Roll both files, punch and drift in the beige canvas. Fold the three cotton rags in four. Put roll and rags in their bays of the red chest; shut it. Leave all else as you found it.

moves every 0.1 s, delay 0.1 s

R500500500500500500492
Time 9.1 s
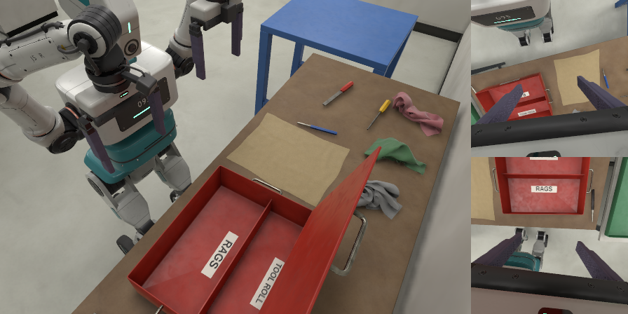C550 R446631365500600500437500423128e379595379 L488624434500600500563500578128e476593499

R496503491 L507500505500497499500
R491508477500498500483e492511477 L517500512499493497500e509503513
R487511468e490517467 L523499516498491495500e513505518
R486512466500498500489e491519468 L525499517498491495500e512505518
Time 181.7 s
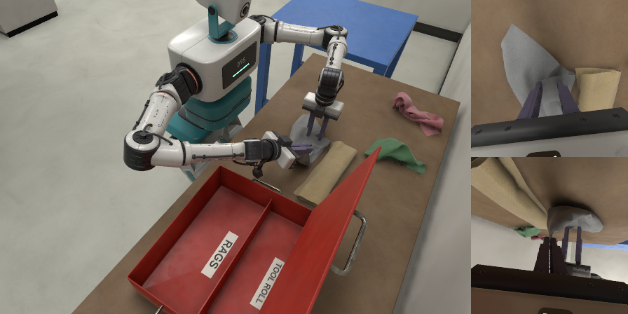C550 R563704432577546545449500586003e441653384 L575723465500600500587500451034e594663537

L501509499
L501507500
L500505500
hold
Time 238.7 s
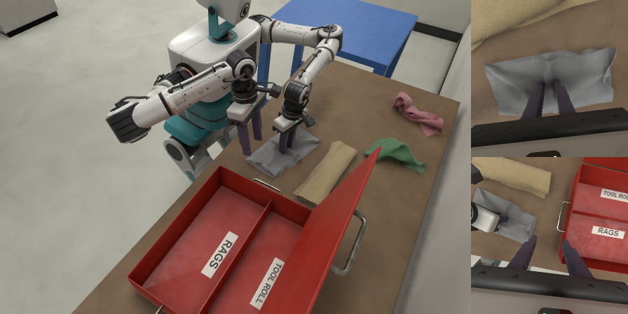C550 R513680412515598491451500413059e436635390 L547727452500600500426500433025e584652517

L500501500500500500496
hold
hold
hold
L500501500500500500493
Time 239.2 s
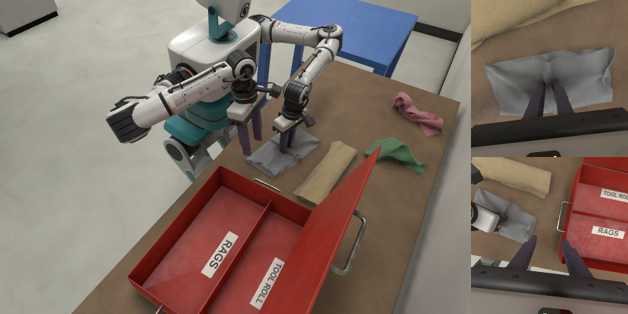C550 R513680412515598491451500413059e436634390 L547727452500600500426500433021e584652517

hold
hold
hold
L500501500500500500494
hold
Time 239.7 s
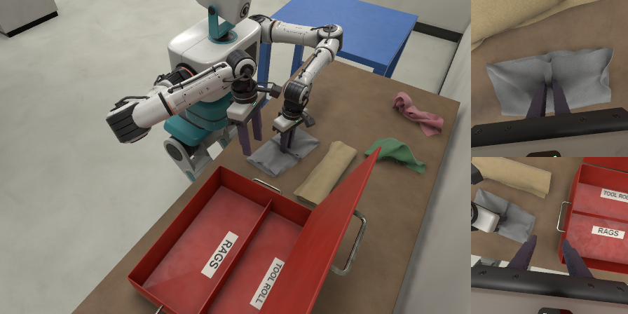C550 R513680412515598491451500413059e436634390 L547727452500600500426500433011e584652517

hold
hold
L501501500500501500494
L501501500500501500494
L500501500
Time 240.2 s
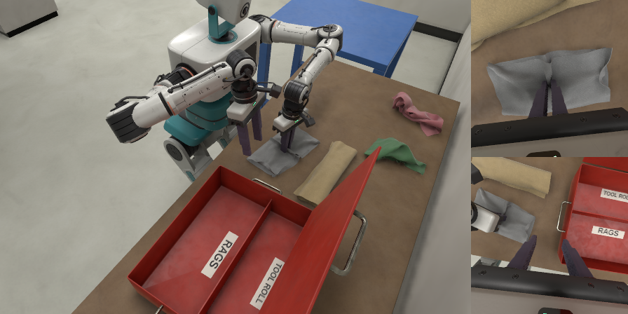C550 R513680412515598491451500413059e436634390 L547727452500600500426500433009e583651517

hold
L501497500
L501491500
L501485500
L500482500e499488503
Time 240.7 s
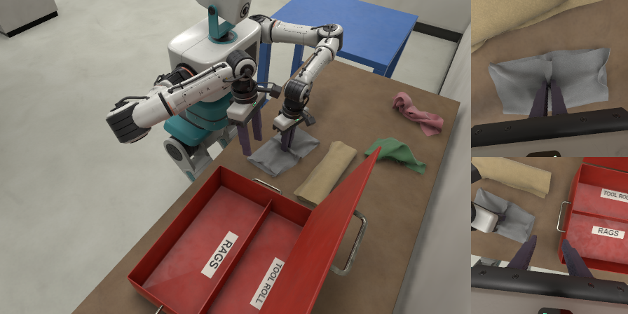C550 R513680412515598491451500413059e436635390 L547725452500600500426500433004e583651517

L499483500
L500484500
L500489501
L500495500
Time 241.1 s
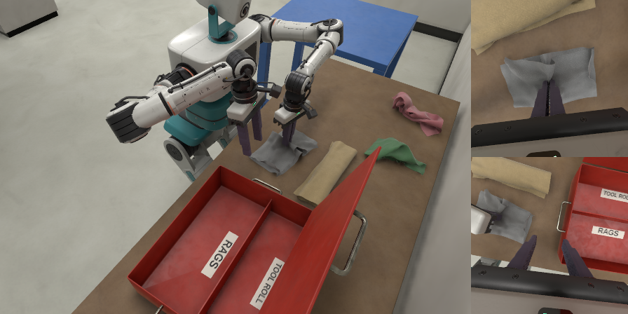C550 R513680412515598491451500413059e436634390 L547717452500600500426500433004e583646518

hold
hold
hold
R494500495500499500500 L500492500
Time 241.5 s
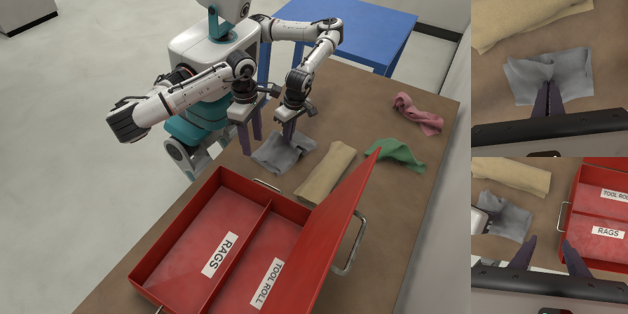C550 R513680412515598491451500413059e436634390 L547716452500600500426500433004e583646518

R488500490500498499500 L500484500
R485499486500497499500 L499479500
R483499485 L499477499
R482499483500498500500 L500475499
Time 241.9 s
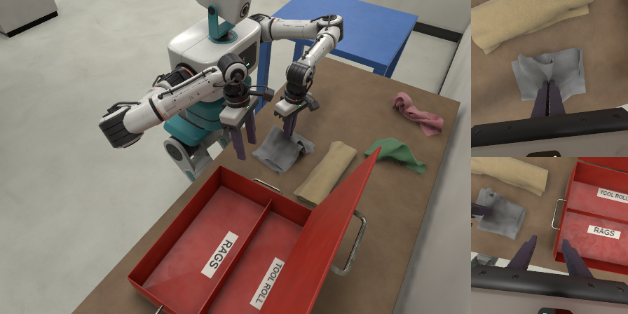C550 R507680408516598492454500411059e431638390 L546709452500600499426500433004e582643518

R480499482499497500500e479513502 L499475499e495486501
R479500481499497500500e479514503 L499476499e495486501
R479500481500498500500e480516503 L499477499e495489501
R478499480500498500500 L497478497499500502500e497491502
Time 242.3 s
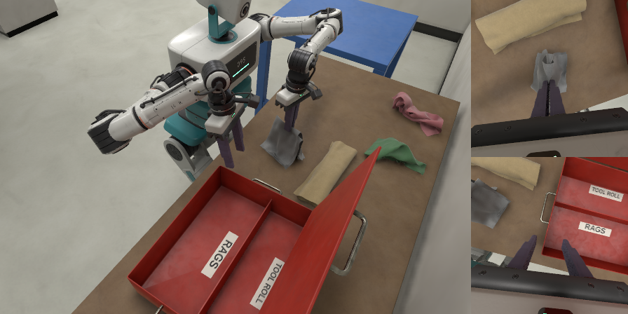C550 R498679400517598492457500409059e422645391 L546698451500600499426500433004e580638518

R478499480499498500500 L495478494497500504500
R479499481499498500500 L492478492496499505500
R479500481500497500500 L491480490496499504500
R480499482500497500500 L489484489496500504500
